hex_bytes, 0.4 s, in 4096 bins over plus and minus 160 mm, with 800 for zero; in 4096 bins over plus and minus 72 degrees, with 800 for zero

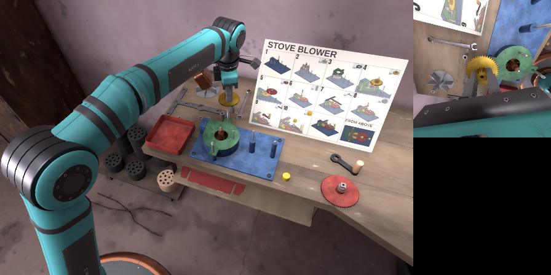R 27 642 703, 0 100 0, 7 0 -100, 21. Camera 1583, -6 77 63, 100 7 0

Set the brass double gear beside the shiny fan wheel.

7FE44EA7F7F47FF7BAE6E
